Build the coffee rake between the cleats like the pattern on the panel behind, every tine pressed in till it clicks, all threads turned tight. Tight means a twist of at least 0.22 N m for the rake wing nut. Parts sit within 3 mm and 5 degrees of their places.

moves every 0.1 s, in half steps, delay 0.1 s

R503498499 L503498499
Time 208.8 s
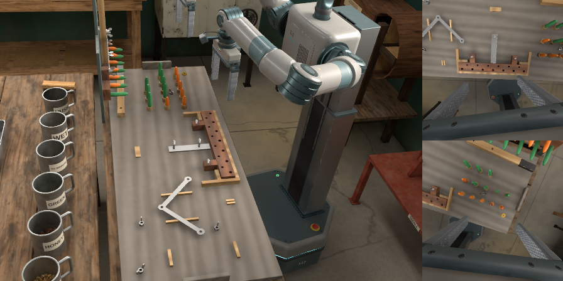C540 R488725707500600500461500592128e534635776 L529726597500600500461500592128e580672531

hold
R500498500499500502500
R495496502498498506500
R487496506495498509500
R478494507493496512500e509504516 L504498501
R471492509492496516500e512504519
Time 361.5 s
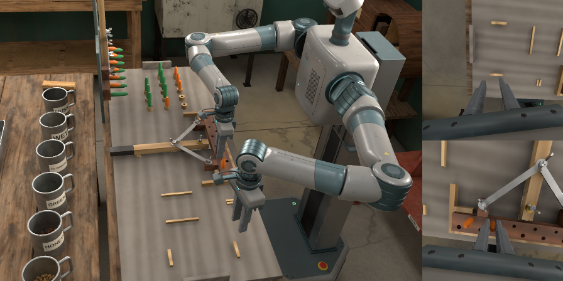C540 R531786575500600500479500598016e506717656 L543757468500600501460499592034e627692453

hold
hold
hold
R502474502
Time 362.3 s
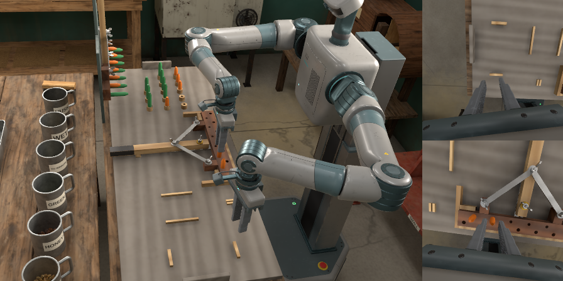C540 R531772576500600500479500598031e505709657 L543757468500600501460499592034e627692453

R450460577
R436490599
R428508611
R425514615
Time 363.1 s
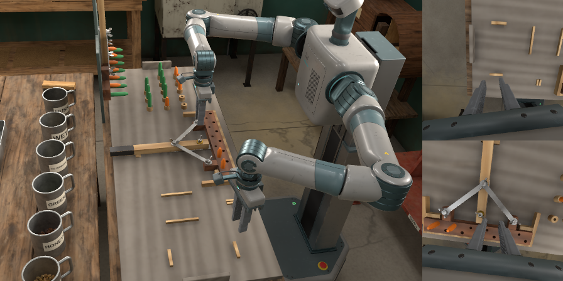C540 R508771609500600500479501598031e505709695 L543757468500600501460499592034e627692453

R423514615
R423516615e528504596
R423516616e531500593
R423514616
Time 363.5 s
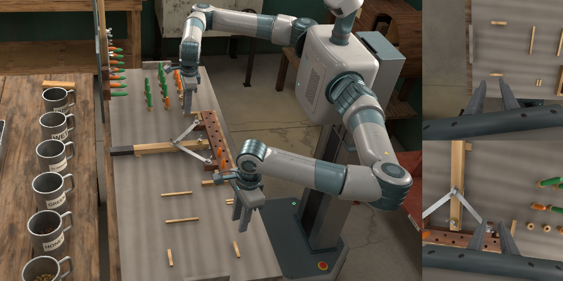C540 R494773629500600500479500598031e510709712 L543757468500600501460499592034e627692453

R425514615
R423514615
R423514615
R436512597
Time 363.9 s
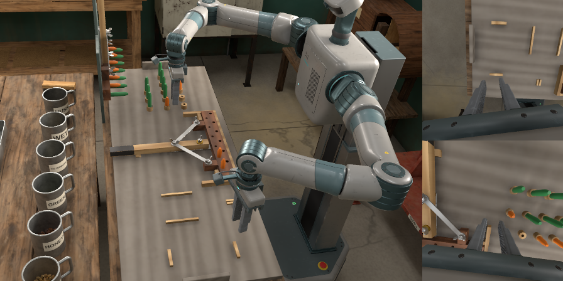C540 R481776648500600500479500598031e516710726 L543757468500600501460499592034e627692453

R463506561
hold
hold
hold
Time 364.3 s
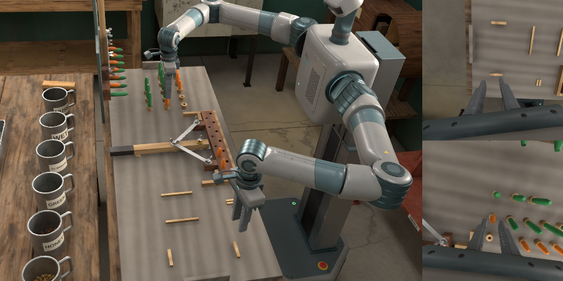C540 R476777655500600500479500598031e518710730 L543757469500600501460499592034e627692453

hold
hold
hold
R502520502
R500542502
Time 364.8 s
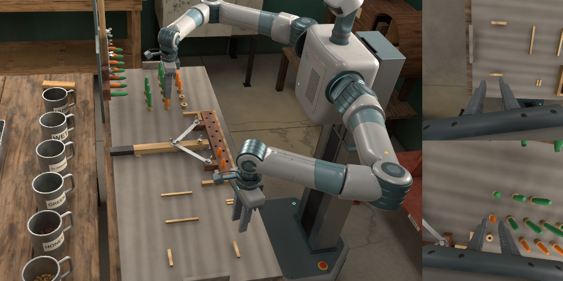C540 R476777655500600500479500598031e518711730 L543757468500600501460499592034e627692453

R500562502
R500562502
R501544504
R502522502
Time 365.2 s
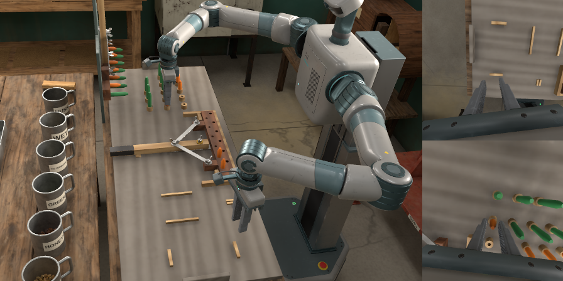C540 R476788655500600500479500598031e518716729 L543757468500600501460499592034e627692453

hold
R502500502500500500470
hold
hold
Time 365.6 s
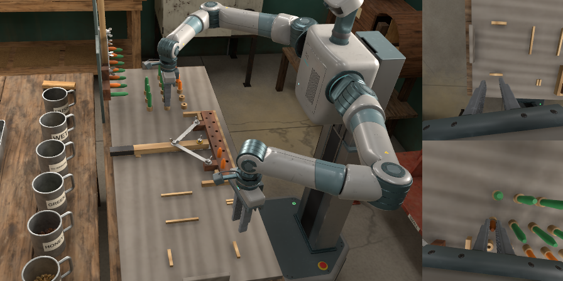C540 R476788655500600500479500598016e518716729 L543757468500600501460499592034e627692453

hold
R502492502
R502456500
R507416497
R518402481e491450492
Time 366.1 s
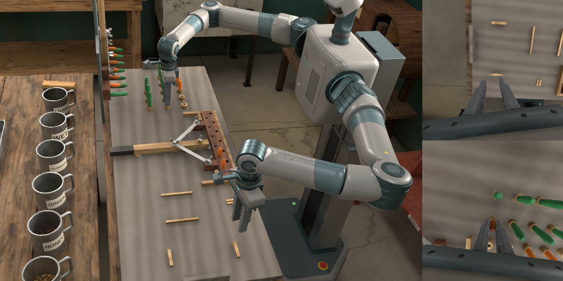C540 R476783655500600500479500598016e518714729 L543757468500600501460499592034e627692453

R535416459
R557448431
R572474411
R583492399
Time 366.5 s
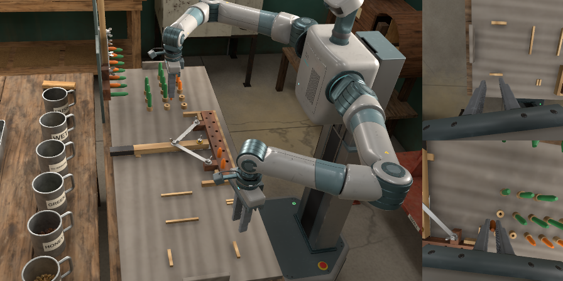C540 R484772645500600500479500598016e515708724 L543757468500600501460499592034e627692453

R587498395
R587500395
R587500395
R587498395
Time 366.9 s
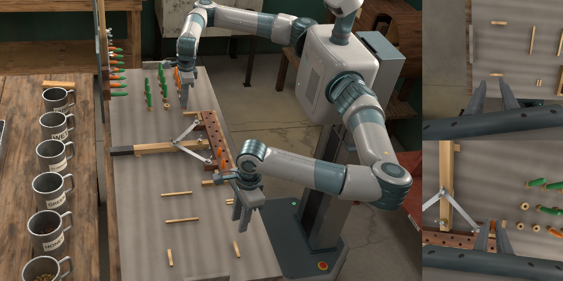C540 R498772627500600501479499598016e510709711 L543757468500600501460499592034e627692453

R587498395
R587498395e475502396
R587500395e479496387
R587498395e484498383
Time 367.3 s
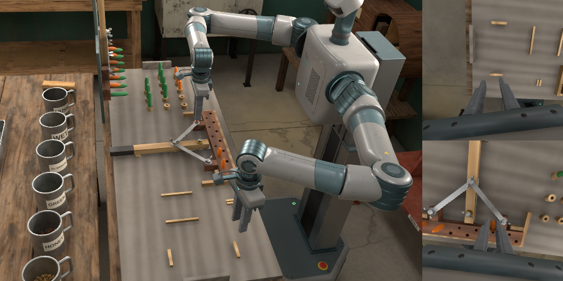C540 R512772609500600501479499598016e505709693 L543757468500600501460499592034e627692453

R585500397
R577512408
R564526424
R540524454
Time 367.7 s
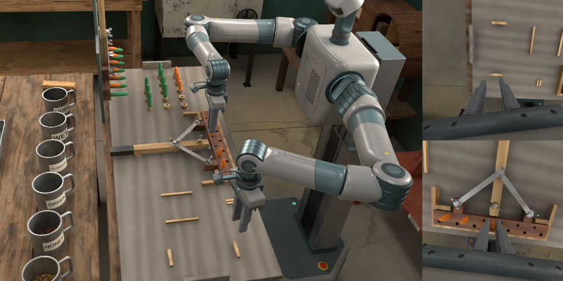C540 R525774592500600501479499598016e504710674 L543757468500600501460499592034e627692453

R520514479
hold
hold
hold
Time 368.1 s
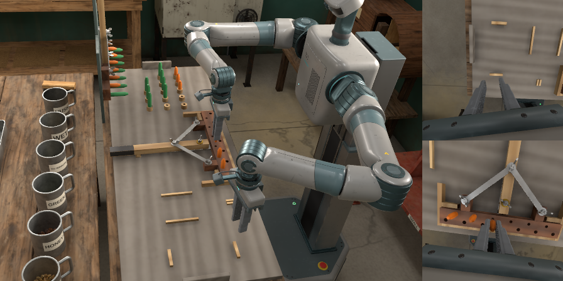C540 R528776590500600500479500598016e504712671 L543757469500600501460499592034e627692453

hold
R504514503
R506532503
R505540505
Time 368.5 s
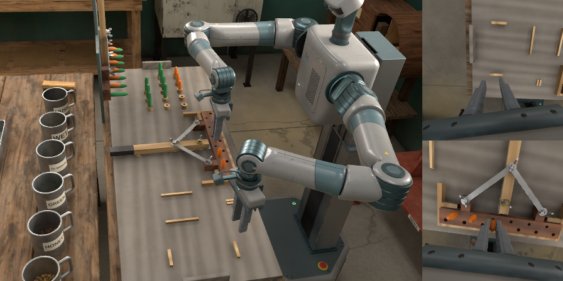C540 R528778590500600500479500598016e504713671 L543757468500600501460499592034e627692453

R503538505
R502534502
R502534502
R502536502
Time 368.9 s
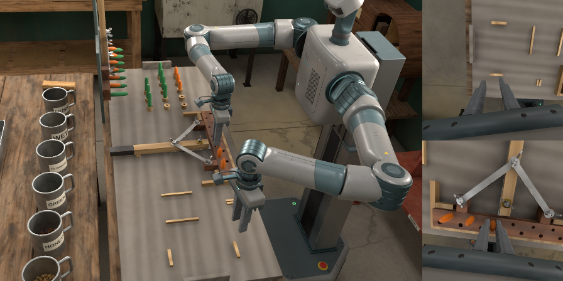C540 R528785590500600500479500598016e505717671 L543757468500600501460499592034e627692453

R504536503
R502528502
R502524502500500500500
R502510502
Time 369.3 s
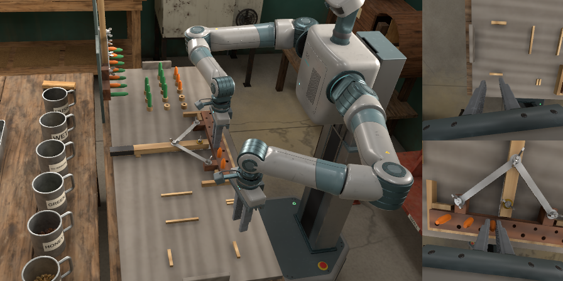C540 R528786590500600500479500598016e505718671 L543757469500600501460499592034e627692453

R502494502
R502490502
hold
hold
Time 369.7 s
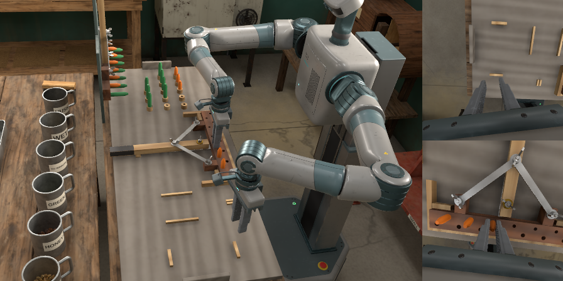C540 R528786590500600500479500598016e505718671 L543758468500600501460499592034e627692453

hold
hold
hold
hold
R504492503500500500515
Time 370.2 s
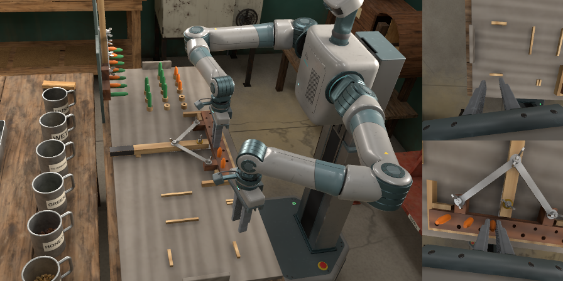C540 R528786590500600500479500598016e505718672 L543757468500600501460499592034e627692453

hold
hold
hold
R500478502
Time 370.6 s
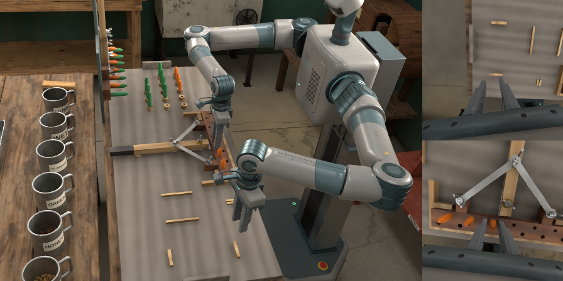C540 R529785590500600500479500598031e505718672 L543757468500600501460499592034e627692453

R499436504
R496408513
R490410535
R479440563
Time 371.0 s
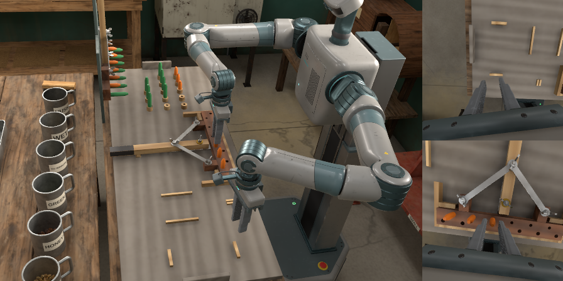C540 R528775591500600500479500598031e504710673 L543757468500600501460499592034e627692453

R465472593
R456494612500500500500
R452504622
R452508624
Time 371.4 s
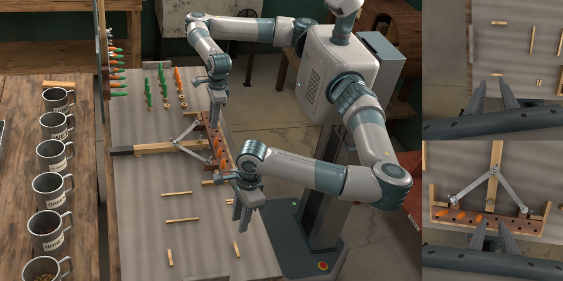C540 R522770606500600499479500598031e505709692 L543757468500600501460499592034e627692453

R452510624e529502625
R452510624e535498624
R452510624
R452510624
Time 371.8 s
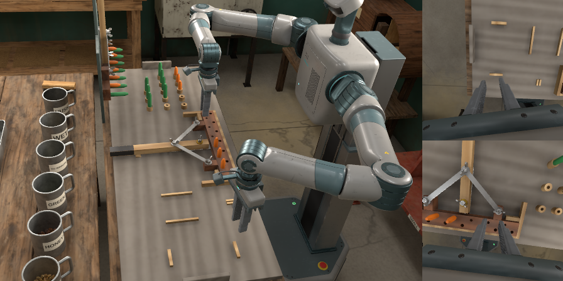C540 R513772626500600499479501598031e511709714 L543757468500600501460499592034e627692453

R452510624
R452510624
R452508624
R452508624
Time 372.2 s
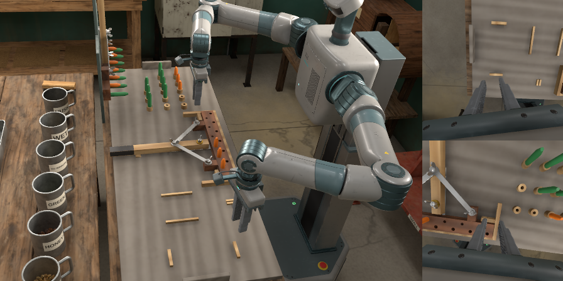C540 R505774647500600499479501598031e520710733 L543757468500600501460499592034e627692453

R452508624
R452510624e563494582
R452510624
R452510624
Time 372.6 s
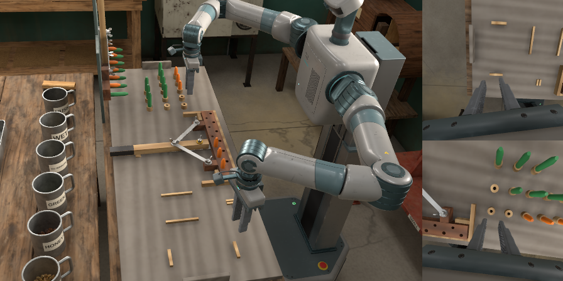C540 R496775667500600499479501598031e531709748 L543757469500600501460499592034e627692453

R452510624
R462508603
R477504565
hold
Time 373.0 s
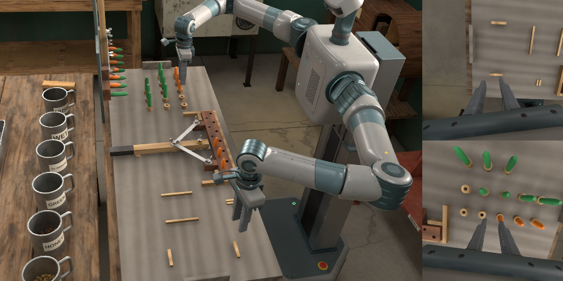C540 R489777687500600499479501598031e539709756 L543757469500600501460499592034e627692453

hold
hold
hold
hold
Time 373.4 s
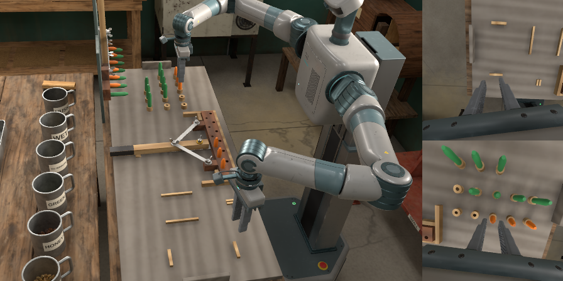C540 R488777688500600500479500598031e540709757 L543757468500600501460499592034e627692453

hold
R502520500
R500542500
R502560502
R500562502
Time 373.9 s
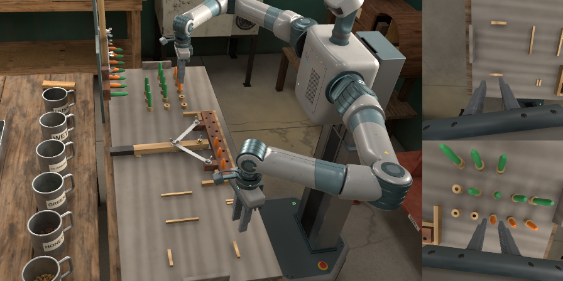C540 R488781689500600500479500598031e539712756 L543757469500600501460499592034e627692453

R500542502
R502522500
hold
R504500501500500500470
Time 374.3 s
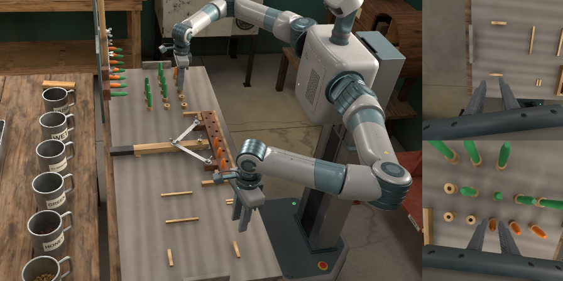C540 R488788689500600500479500598031e540714756 L543757469500600501460499592034e627692453

hold
hold
hold
R502490500
R502456500e498480500
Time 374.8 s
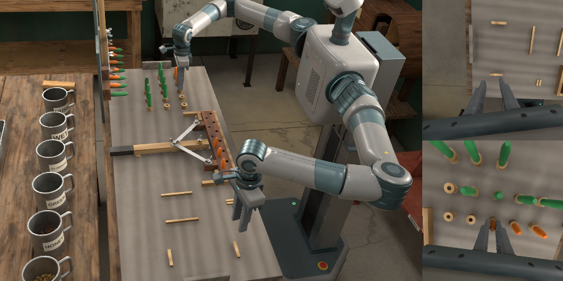C540 R488788689500600500479500598016e539714756 L543757469500600501460499592034e627692453

R503418496e498466502
R510404477
R522416455
R536448423
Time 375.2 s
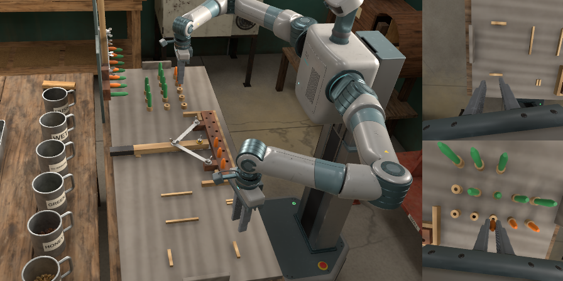C540 R488777687500600500479500598016e538708755 L543757469500600501460500592034e627692453

R546474400
R552492385
R553496379e436500426
R555498380
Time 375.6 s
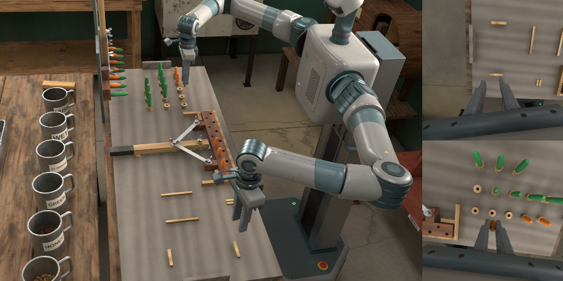C540 R496772670500600500479500598016e529708746 L543757469500600501460499592034e627692453

R555498380
R557500380
R555500380
R555498380e440504390
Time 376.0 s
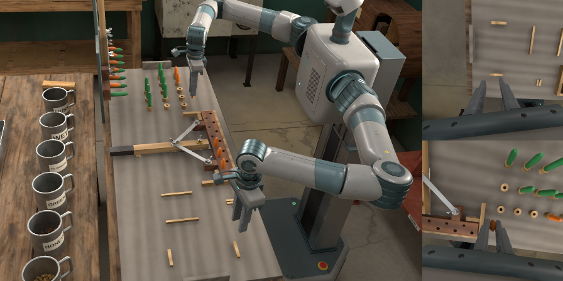C540 R505772649500600500479500598016e518709730 L543757468500600501460499592034e627691453

R555498380e444502389
R555498380e449502384
R555498382e455502374
R555498382e461504373
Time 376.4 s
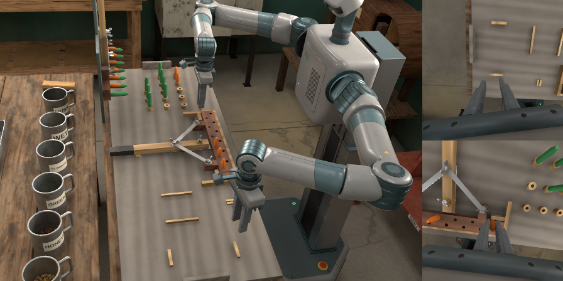C540 R514772629500600500479500598016e509709710 L543757468500600501460499592034e627692453

R555502384e468502371
R549512395e477514386
R541526414e486522406
R527522448
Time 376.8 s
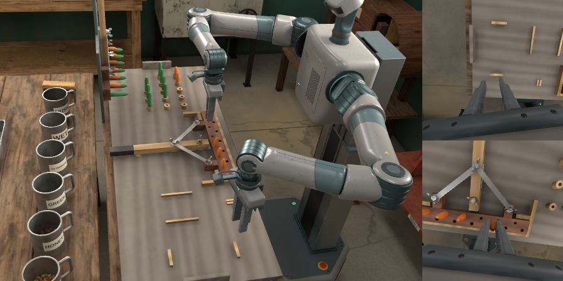C540 R522773609500600501479499598016e505710690 L543758468500600501460499592034e627691453

R514514478
hold
hold
hold
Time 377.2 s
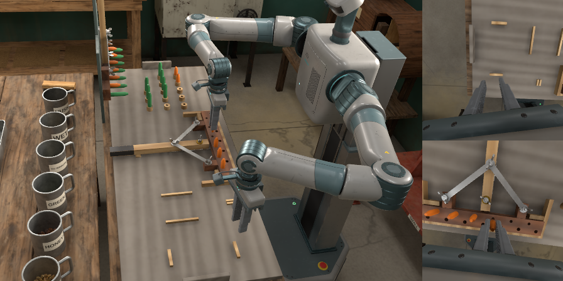C540 R525776604500600500479500598016e505712687 L543757468500600501460499592034e627691453

hold
R502518502 Le496508501
R504534503
R505544505
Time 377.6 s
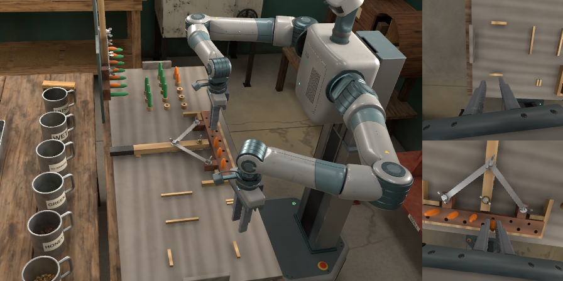C540 R525777604500600500479500598016e505714687 L543758468500600501460499592034e627692453

R503536505
R502534502
R502536502
R502538502
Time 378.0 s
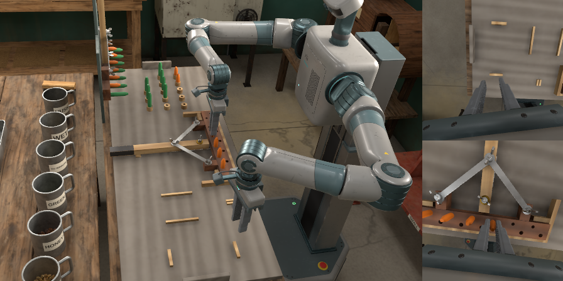C540 R525784604500600500479500598016e505718687 L543757468500600501460499592034e627692453

R502536502
R502528502
R502526502500500500500
R502510502
